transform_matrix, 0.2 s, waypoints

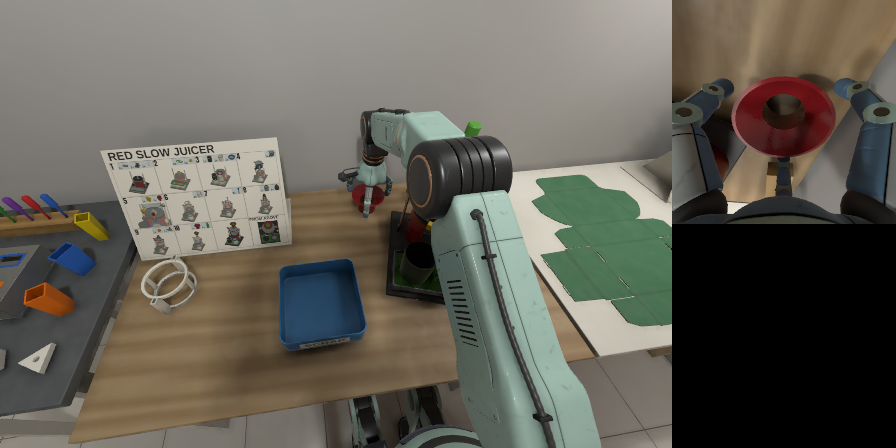R 629 17 45, 0 0 -100, 96 -29 0, 120, tips 0 -68 146, 59 34 146, -59 34 146. Base. Head -8 51. Camera 57 199 644, 62 -9 -78, -14 -99 0
matrix: 0.292 0.957 0.004 0.629 0.957 -0.292 0.003 0.017 0.004 0.003 -1.000 0.045; gripper: 0.120; thumb: 0.000 -0.068 0.146; index: 0.059 0.034 0.146; middle: -0.059 0.034 0.146
base: 0.000 0.000 0.000
head: -0.139 0.890

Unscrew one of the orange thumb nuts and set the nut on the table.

matrix: 0.325 0.946 0.005 0.628 0.946 -0.325 0.002 0.016 0.004 0.004 -1.000 0.085
head: -0.136 0.890
